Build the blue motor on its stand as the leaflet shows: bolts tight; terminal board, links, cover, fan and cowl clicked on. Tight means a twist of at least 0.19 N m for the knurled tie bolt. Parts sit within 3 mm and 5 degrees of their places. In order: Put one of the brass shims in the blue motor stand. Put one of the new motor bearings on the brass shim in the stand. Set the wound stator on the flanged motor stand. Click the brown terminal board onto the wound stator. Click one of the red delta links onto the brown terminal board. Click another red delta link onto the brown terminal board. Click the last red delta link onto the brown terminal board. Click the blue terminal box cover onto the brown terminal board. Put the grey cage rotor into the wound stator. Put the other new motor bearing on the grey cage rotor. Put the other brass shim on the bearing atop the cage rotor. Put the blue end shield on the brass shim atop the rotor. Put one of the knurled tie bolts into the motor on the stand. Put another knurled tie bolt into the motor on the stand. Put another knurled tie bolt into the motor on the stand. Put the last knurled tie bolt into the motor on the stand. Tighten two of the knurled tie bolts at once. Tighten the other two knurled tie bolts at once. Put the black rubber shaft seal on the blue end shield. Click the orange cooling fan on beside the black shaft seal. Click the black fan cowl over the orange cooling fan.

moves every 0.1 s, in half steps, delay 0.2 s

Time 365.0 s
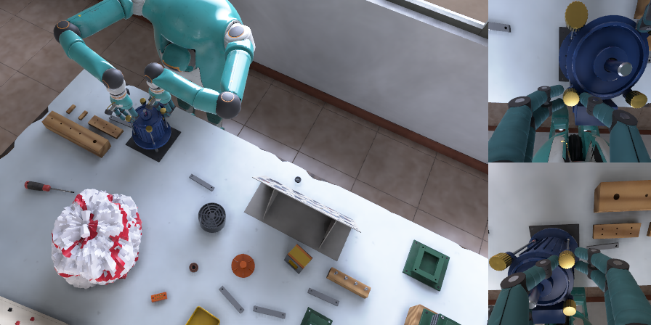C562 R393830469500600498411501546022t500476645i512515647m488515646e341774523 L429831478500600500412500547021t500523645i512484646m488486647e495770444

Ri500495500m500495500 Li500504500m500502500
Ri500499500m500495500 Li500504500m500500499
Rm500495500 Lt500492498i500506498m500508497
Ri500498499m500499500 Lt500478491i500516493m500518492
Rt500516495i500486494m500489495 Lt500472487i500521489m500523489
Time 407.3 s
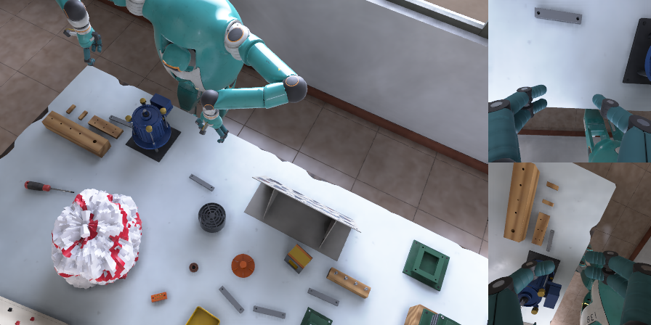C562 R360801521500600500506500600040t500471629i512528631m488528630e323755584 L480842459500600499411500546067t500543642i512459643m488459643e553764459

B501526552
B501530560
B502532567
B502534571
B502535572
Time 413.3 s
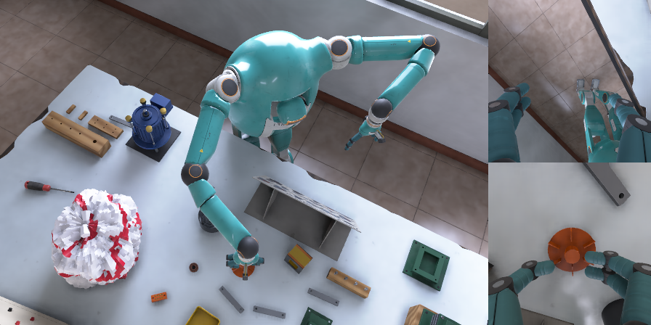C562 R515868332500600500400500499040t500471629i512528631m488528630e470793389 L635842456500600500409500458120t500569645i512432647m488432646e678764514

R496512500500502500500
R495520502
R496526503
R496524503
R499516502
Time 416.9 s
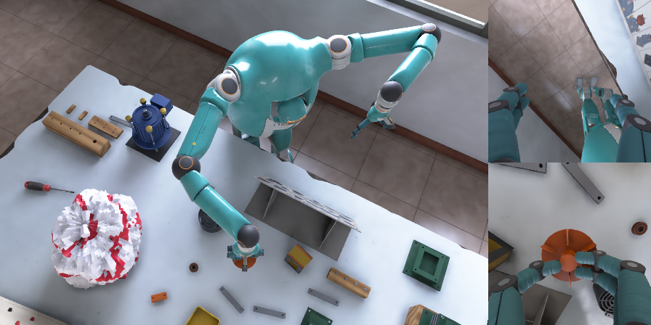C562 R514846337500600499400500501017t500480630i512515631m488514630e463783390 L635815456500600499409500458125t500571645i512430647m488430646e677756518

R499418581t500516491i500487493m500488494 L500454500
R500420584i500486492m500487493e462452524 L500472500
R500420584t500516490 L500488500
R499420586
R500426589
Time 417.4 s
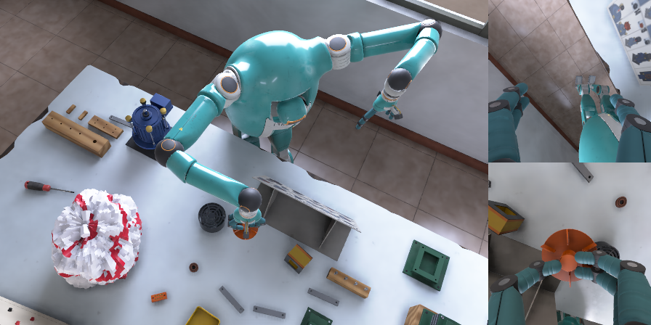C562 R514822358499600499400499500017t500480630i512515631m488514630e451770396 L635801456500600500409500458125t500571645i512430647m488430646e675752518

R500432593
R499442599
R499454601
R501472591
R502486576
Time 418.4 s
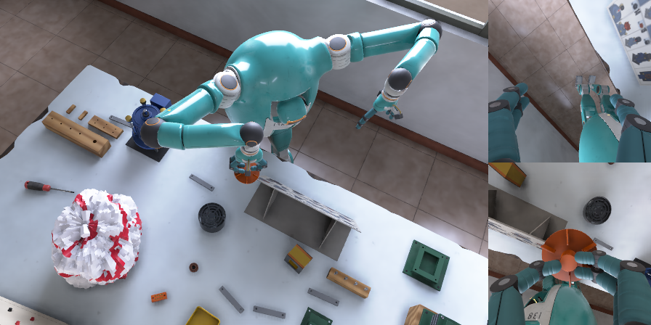C562 R514801400499600499400499500017t500480630i512515631m488514630e441757406 L635801456500600500409500458125t500571645i512430647m488430646e675752518

hold
B499499498
B498497492
B497495484
B495492476
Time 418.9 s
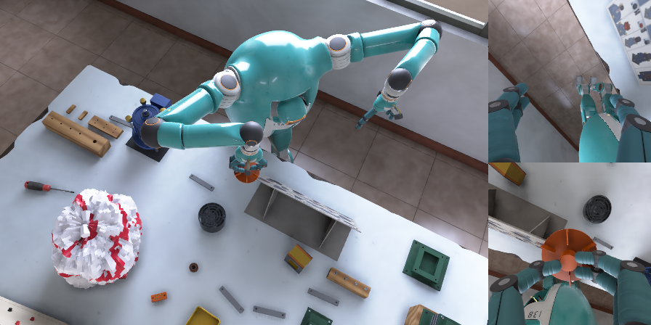C562 R513801400499600500400499501017t500480630i512515631m488514631e441757406 L635801455500600500409500458125t500571645i512430647m488430646e675752518

B493489468
B492487460
B490485453
B489483447
B487481441
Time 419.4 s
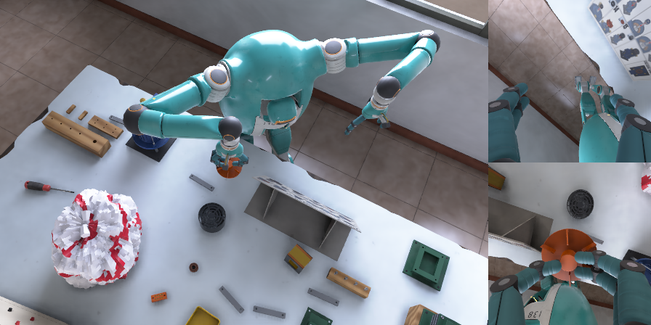C562 R495801405499600500401499513017t500480630i512515631m488514631e426757418 L622801446500600500405500469125t500571645i512430647m488430646e671752505

B486479435
B485477430
B484476426
B483475423
B483475421
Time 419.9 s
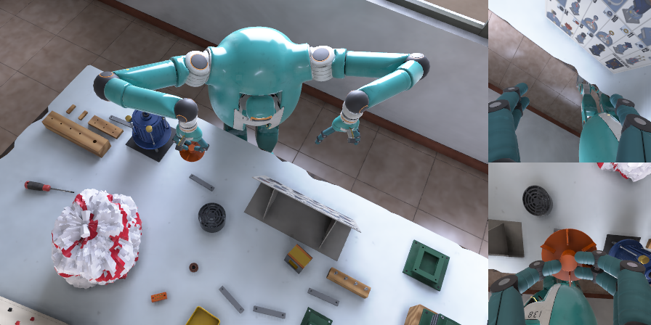C562 R460801422499600500407499536017t500480630i512515631m488514631e397757449 L593801430500600500400500493125t500571645i512430647m488430646e655752477

B482475420
B482474419
B482474419
B482474419
B483475421
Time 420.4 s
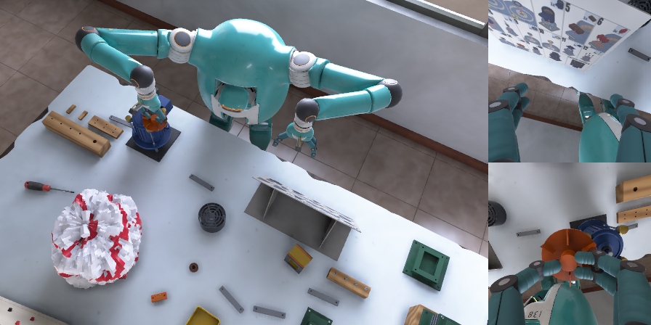C562 R423801454499600500422499563017t500480630i512515631m488514631e372757499 L553801422500600500403500523125t500571645i512430647m488430646e627752448

B484476424
B484477428
B485478432
B486480438
B488481443
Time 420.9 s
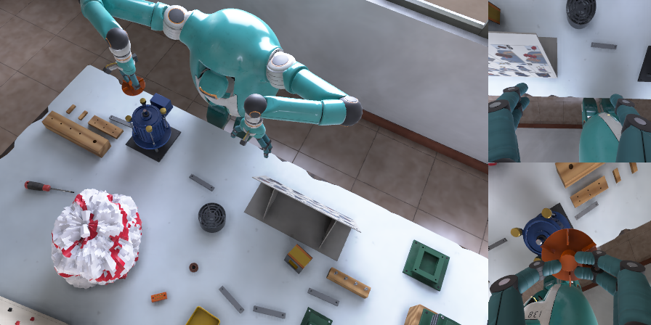C562 R399801494500600500444500583017t500480630i512515631m488514631e363757552 L514801426500600500414500551125t500571645i512430647m488430646e592752429

B490483450
B491486456
B492489464
B494491471
B496493479
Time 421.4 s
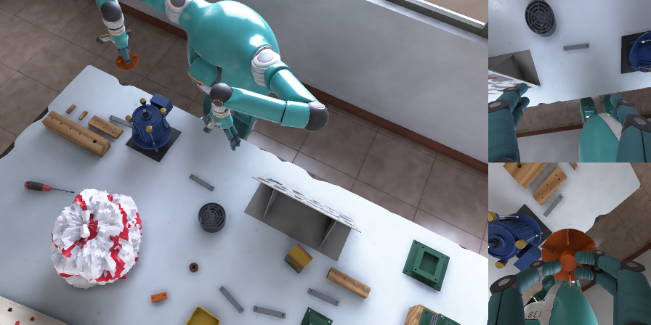C562 R390801524500600500461500592017t500480630i512515631m488514631e366757591 L489801435500600500425500567125t500571645i512430647m488430646e564752422

B498495487
hold
hold
hold
hold
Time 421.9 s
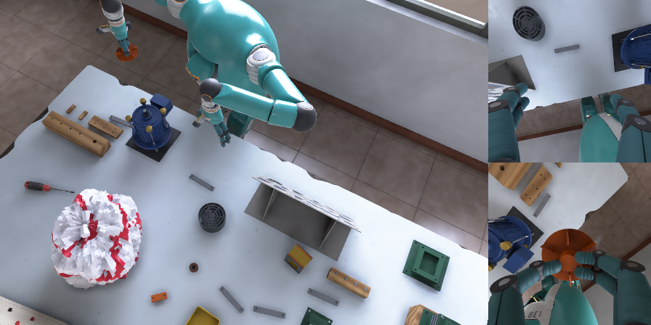C562 R388801533500600500466500594017t500480630i512515631m488514631e369757603 L482801438500600500429500571125t500571645i512430647m488430646e555752421

hold
R500500500
R504502490500496500500
R510504476500490500500
R517510452500484500500
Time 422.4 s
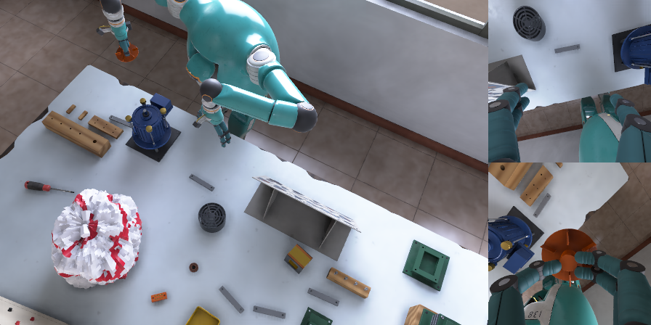C562 R388801532500600500466499594017t500480630i512515631m488514631e369757603 L482801438500600500429500571125t500571645i512430647m488430646e555752421

R524514431500476500500
R535520410500468500500
R542522394497462500500
R545522389497460500500t500513493i500489494m500491495e499520371
R545522389497460500500t500514491i500488493m500490494
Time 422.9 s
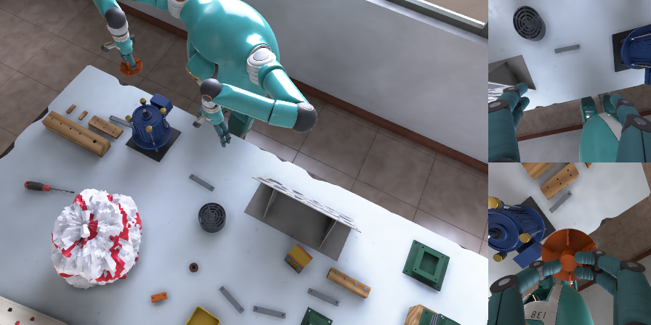C562 R395805514500600501446499584017t500480630i512515631m488514631e364761583 L482801438500600500429500571125t500571645i512430647m488430646e555752421

R543524390499458501500t500516490i500486492m500488493
R542524391500460500500
R537520404497466500500
R530516422497472500500
R520510446497480500500
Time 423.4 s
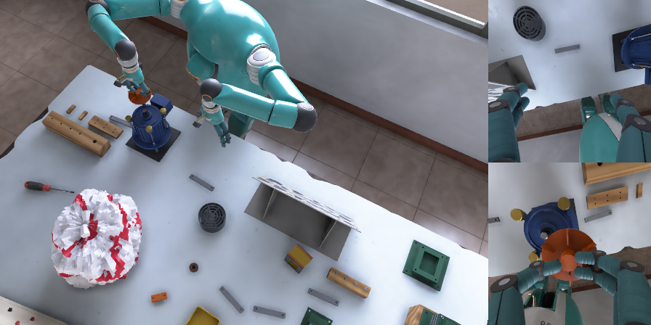C562 R407811484500600501418500558017t500480630i512515631m488514631e367767548 L482801438500600500429500571125t500571645i512430647m488430646e555752421

R510506468497488500500
R504504484t500515491i500487493m500489494
Rt500512493i500489494m500491495
hold
hold
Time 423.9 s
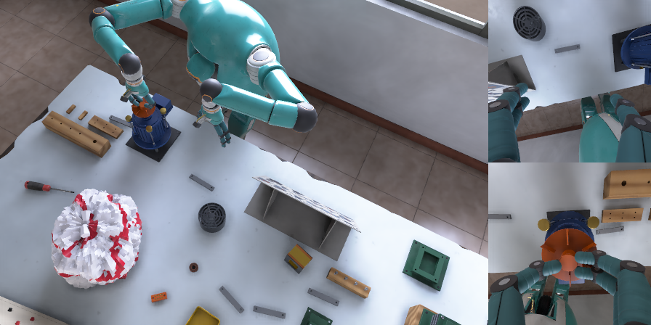C562 R411814473500600499412500547017t500480630i512515631m488514631e373769536 L482801438500600500429500571125t500571645i512430647m488430646e555752421

R500506503496498499500
R499514504492498497500
R497516506489500497500
R499514504489500497500
R500510503
hold
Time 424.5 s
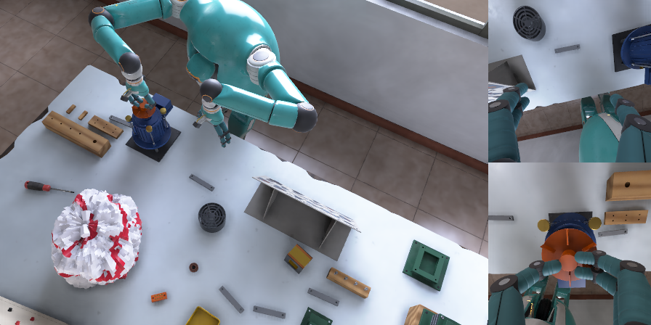C562 R410816474501600494411504546017t500480630i512515631m488514631e371771540 L482801438500600500429500571125t500571645i512430647m488430646e555752421

hold
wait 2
R500502500
R500506500
R500510500501502501500
R500512500
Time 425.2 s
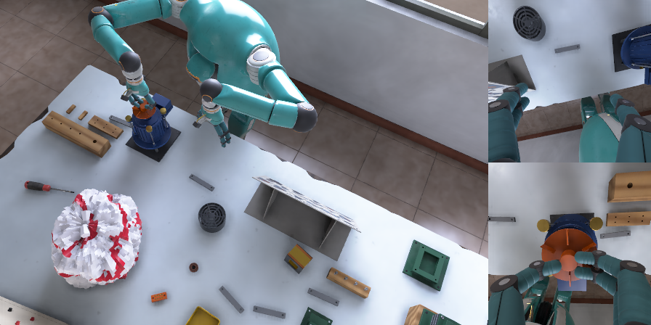C562 R410817474502600491411506546017t500480630i512515631m488514631e370773541 L482801438500600500429500571125t500571645i512430647m488430646e555752421

R500510500500500500500
R500510500
R500512500
R501512501
R500510500
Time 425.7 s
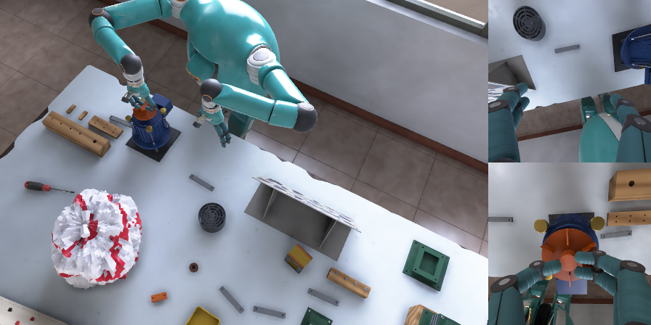C562 R410820474501600492411505546017t500480630i512515631m488514631e370774541 L482801438500600500429500571125t500571645i512430647m488430646e555752421

R500510500
R500510500
R500506500
R500504500
R500504500
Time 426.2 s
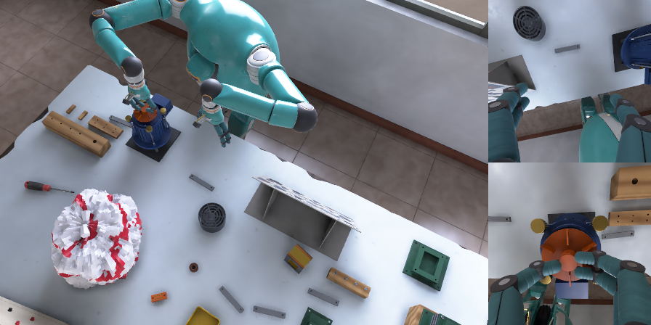C562 R410823474501600491411505546017t500480630i512515631m488514631e370776541 L482801438500600500429500571125t500571645i512430647m488430646e555752421

R500506500t500513493
R500508500t500514492i500488493m500490495
R500510500t500516490i500486492m500489494
R500500500m500488494
hold
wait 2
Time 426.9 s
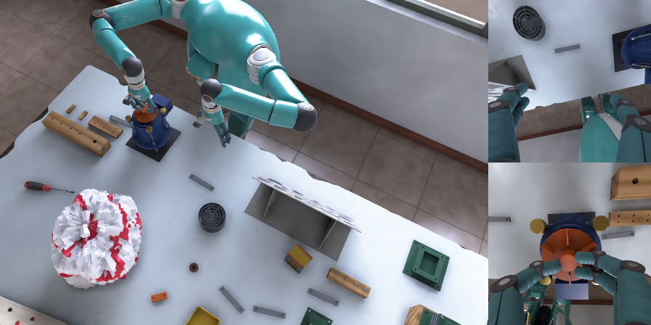C562 R410824474501600491411505546017t500480630i512515631m488514631e370776541 L482801438500600500429500571125t500571645i512430647m488430646e555752421

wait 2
R500502500t500514492i500488493m500490495
R500508500t500512493i500489494m500492496
R500514500m500491496
R500518500t500514492i500488493m500490495
R500522500t500516491i500487493m500489495
R500522500t500517490m500488493
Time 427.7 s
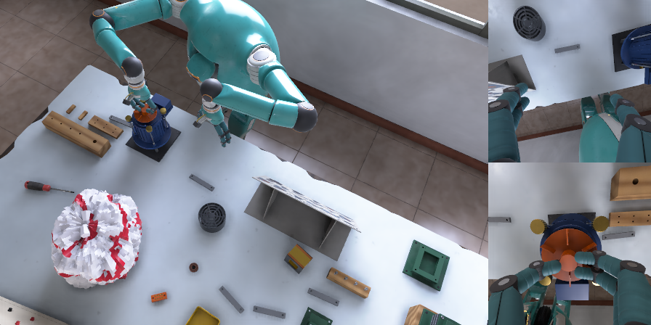C562 R410824474501600491411505546017t500480630i512515630m488514630e370776541 L483801438500600500429500571125t500571645i512430647m488430646e555752421

R500524500m500488494
hold
Ri500486494
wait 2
R500514500
R500508500
R500504500
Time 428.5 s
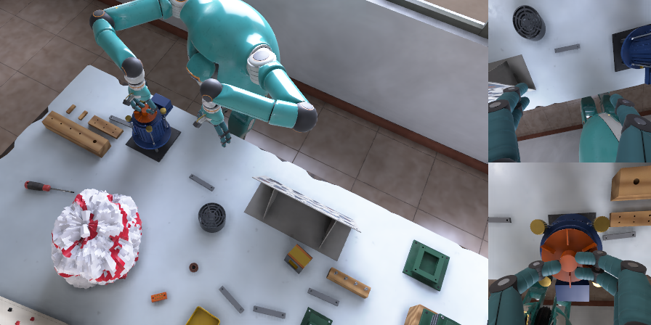C562 R410824474501600491411505546018t500480629i512515630m488514629e370777541 L483801438500600500429500571125t500571645i512430647m488430646e555752421

R500498500
R500498500
Rt500515491i500487494
Rt500512493i500489495m500491495
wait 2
R500498500t500513492i500489494
